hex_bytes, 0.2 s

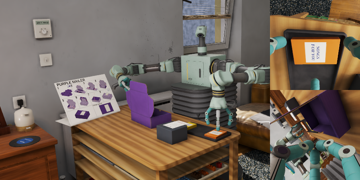R -40 396 1914, 48 50 -72, 58 44 69, 6, tips 0 -11 147, 9 5 146, -9 5 146. L 404 497 1432, 0 100 0, -30 0 -95, 105, tips 0 61 146, 53 -30 147, -52 -30 147. Base. Camera 1312, -1 20 98, 100 6 0

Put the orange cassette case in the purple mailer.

800800800800800800F558008008008008008008008008007FC806868800800800412800800800800800800800800800800800800
